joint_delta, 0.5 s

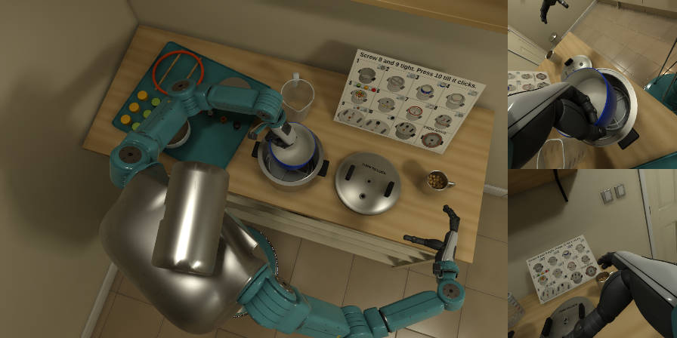R joints 19 42 17 68 98 -68 1, 515 -434 219, 22 88 -42, 97 -23 3, 96, tips 15 -30 113, 21 123 113, 4 123 114. L joints 65 23 -60 105 67 -97 4, 410 71 222, -15 34 -93, -37 85 37, 0, tips 15 -26 126, 19 -37 105, 5 -37 101. Torso joints 418. Base. Camera 60 -233 1395, 19 24 -95, 67 -74 -5

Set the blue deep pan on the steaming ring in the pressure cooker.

R500500500500500500500500t500500500i500500500m500500500 L449498466480444558482500t502482496i499505495m500502498 B500500500
